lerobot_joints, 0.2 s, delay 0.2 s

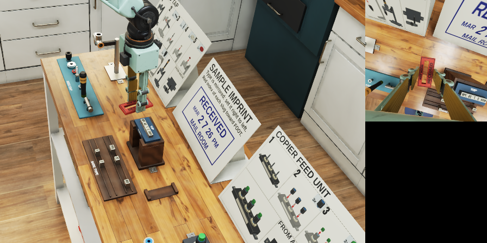R joints -10 46 86 0 47 0, 896 156 105, 1 1 -100, 16 -99 0, 49. Torso joints 156. Camera 436 -1068 1160, 35 67 -65, 92 -38 10
{"j1.pos": -10.1, "j2.pos": 45.8, "j3.pos": 86.2, "j4.pos": 0.4, "j5.pos": 47.4, "j6.pos": 0.5, "grip.pos": 28, "t1.pos": 155.7}

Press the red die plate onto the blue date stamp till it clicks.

{"j1.pos": -6.3, "j2.pos": 41.9, "j3.pos": 86.4, "j4.pos": 0.3, "j5.pos": 51.6, "j6.pos": -34.5, "grip.pos": 23, "t1.pos": 155.6}
